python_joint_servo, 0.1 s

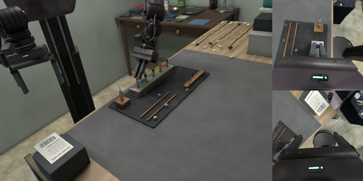R joints 10 -4 -24 113 2 -113 32, 460 -53 221, 16 7 -99, -16 -98 -10, 110. L joints 19 92 -72 114 -12 12 -136, 343 298 90, 33 -55 -77, -86 -51 0, 11. Torso joints 837. Base. Camera 1133 91 539, -82 20 -54, 31 94 -13
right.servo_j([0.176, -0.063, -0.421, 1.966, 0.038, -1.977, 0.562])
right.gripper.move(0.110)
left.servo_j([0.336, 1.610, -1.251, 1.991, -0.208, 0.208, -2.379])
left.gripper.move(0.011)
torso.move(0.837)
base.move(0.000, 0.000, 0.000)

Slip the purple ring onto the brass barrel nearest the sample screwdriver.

right.servo_j([0.177, -0.063, -0.420, 1.965, 0.038, -1.977, 0.562])
left.servo_j([0.350, 1.597, -1.236, 1.994, -0.260, 0.177, -2.368])
left.gripper.move(0.000)
base.move(0.000, 0.000, -0.001)
